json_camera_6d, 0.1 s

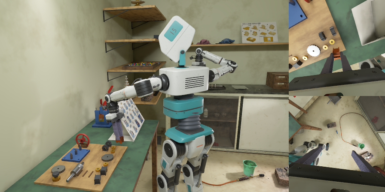R 492 -149 1873, 2 97 24, 86 -14 49, 128. L -157 261 1293, 18 97 16, 46 -23 86, 27. Base. Camera 659, -2 -97 -24
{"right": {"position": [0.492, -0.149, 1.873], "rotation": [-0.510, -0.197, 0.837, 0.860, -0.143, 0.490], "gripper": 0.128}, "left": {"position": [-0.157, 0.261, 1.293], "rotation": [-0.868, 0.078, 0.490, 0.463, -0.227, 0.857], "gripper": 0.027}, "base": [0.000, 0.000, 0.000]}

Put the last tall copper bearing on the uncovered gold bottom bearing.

{"right": {"position": [0.492, -0.149, 1.873], "rotation": [-0.510, -0.196, 0.837, 0.860, -0.142, 0.491], "gripper": 0.128}, "left": {"position": [-0.191, 0.233, 1.296], "rotation": [-0.781, 0.042, 0.623, 0.603, -0.209, 0.770], "gripper": 0.001}, "base": [0.000, 0.000, 0.000]}
